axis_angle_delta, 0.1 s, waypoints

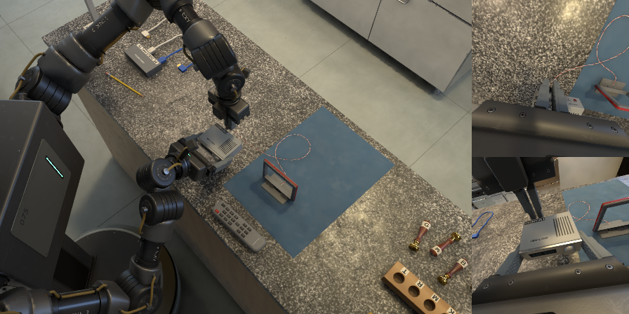R 471 239 959, 58 67 -47, 76 -66 0, 100. L 510 320 964, 0 0 -100, 75 -66 0, 7. Camera 597 -343 1957, -6 49 -87, 100 7 -3

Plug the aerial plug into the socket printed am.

right position: 0.0 0.0 0.0; rotation: 0.69 -0.68 0.24 0.3; gripper: 9.0
left position: -0.7 -0.7 -0.2; gripper: 0.0
